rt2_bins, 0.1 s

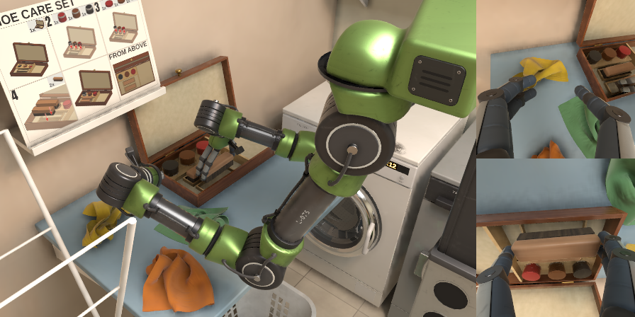R 624 -10 969, 22 0 -97, -1 100 0, 126, tips 0 -74 146, 12 72 147, -12 71 147. L 640 278 1053, 69 -28 -67, -35 -94 3, 59, tips 0 39 146, 12 -38 146, -12 -37 146. Base. Camera -179 808 1815, 53 -61 -59, -75 -66 -1

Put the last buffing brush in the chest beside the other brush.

0 128 128 125 128 128 128 26 128 128 128 128 128 128 128 128 128 128 128 128 128 128 128 136 128 128 128 128 128 128 128 128 128 128 128 128
